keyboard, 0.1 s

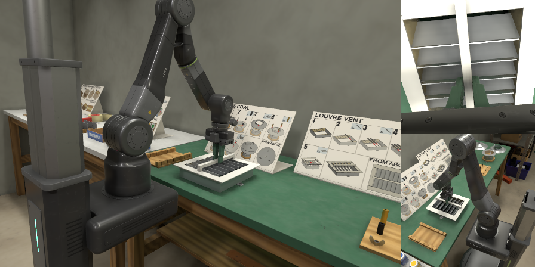R 86 324 1006, 0 100 0, 76 0 -65, 14. Base. Camera 1249, 1 21 98, 100 -5 0

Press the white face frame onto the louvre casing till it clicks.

> f1 z26
